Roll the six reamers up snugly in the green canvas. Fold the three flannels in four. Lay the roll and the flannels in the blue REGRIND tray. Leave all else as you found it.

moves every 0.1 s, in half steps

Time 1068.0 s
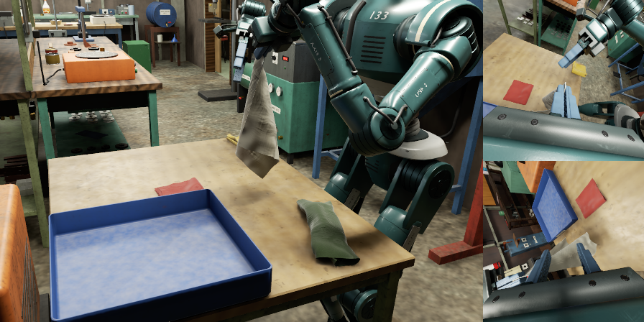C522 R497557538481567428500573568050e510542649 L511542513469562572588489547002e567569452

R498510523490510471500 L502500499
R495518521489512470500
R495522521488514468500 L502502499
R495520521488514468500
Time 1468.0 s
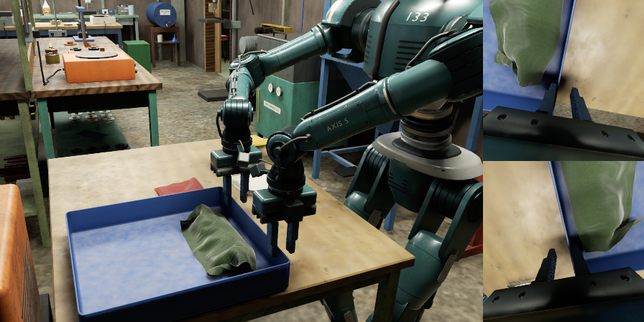C522 R498623483500600500408500461029e505560557 L522624429500600500592500539028e579528402

R537500515 L538500514e522508482
R537500515 L537500515
R538500517 L537500515
R538500517e498498514 L537500515
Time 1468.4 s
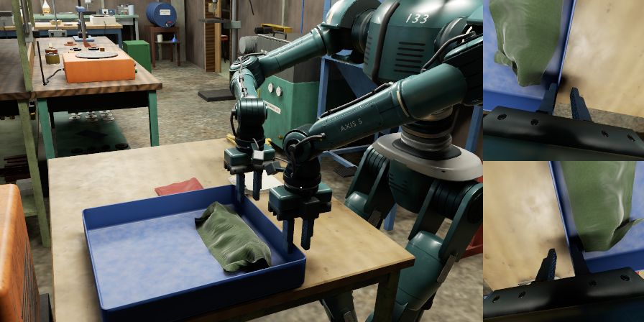C522 R505623486500600500408500461029e505562560 L530624432500600500592500539028e583528399

R535500516 L537500515
R537500515 L538500514
R537500515 L538502514
R537500515 L538502514e515504490
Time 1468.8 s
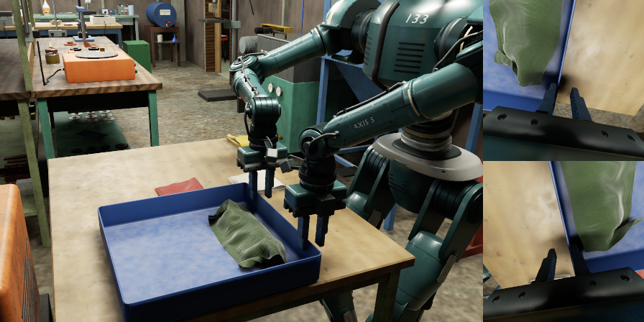C522 R514623489500600500408500461029e505562563 L538624436500600500592500539028e586528397

R537500515 L537502515e523514484
R537500515 L537500515e522512487
R537500515 L538500514
R535500516 L537500515
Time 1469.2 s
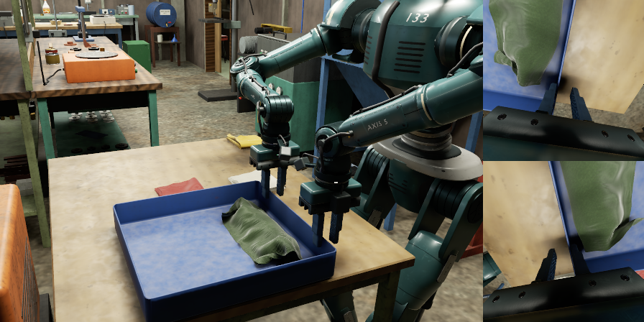C522 R521623493500600500408500461029e506563565 L546624439500600500592500539028e590530394

R538500517 L537500515
R538500517501498497500 L537502515
R537500515 L538502514
R537500515 L538502514
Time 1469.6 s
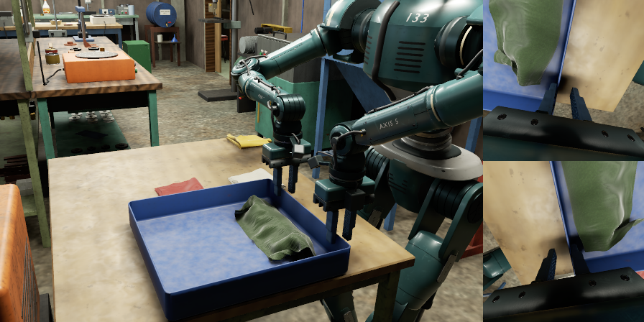C522 R529623496500600500408501460029e506565567 L554624443500600500592500539028e593530393

R537500515 L537500515
R534500514 L534500514
R530500512 L530500512
R523498511 L525500510
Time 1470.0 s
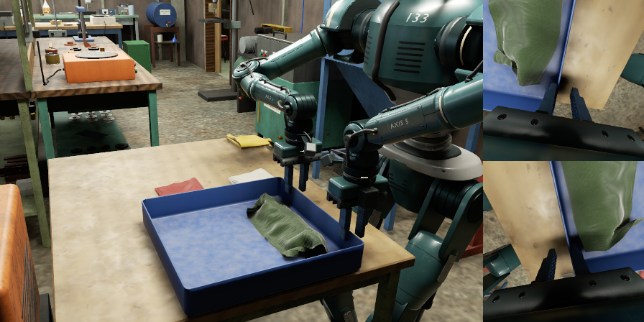C522 R536623499500600500408501460029e507566568 L561624445500600500592500539028e595531392

R517498507 L517500507
R509500504 L511502504e511512495
R505500502 L505502502e513516494
Le507512496
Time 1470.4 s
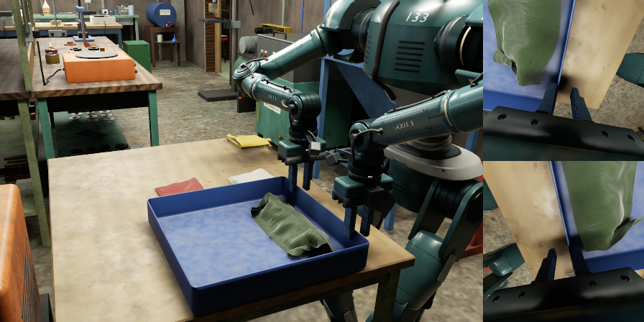C522 R538623500500600500408501460029e508567568 L563624446500600500592500539028e597533391

hold
L503500501
R503500501
L503498501500500500500
